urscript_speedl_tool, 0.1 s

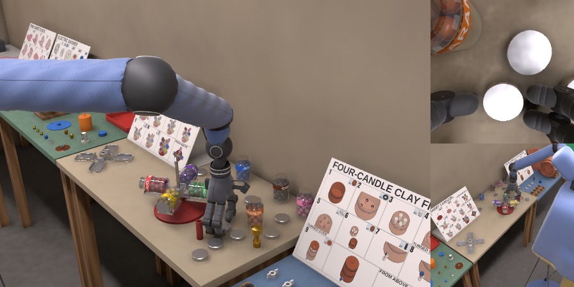R -17 891 1370, 1 100 -1, -42 0 -91, 49, tips 0 -37 159, 15 35 161, -15 35 161. Base. Camera 899, -2 41 91, 100 5 0

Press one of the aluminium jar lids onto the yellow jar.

speedl(in_tool([0.000, 0.000, 0.000, 0.00, 0.00, 0.00]), a=5)
rq_move(186)
set_thumb([0.000, 0.025, -0.005])
set_index([0.000, -0.026, -0.005])
set_middle([0.000, -0.026, -0.005])
set_base([0.000, 0.000, 0.00])
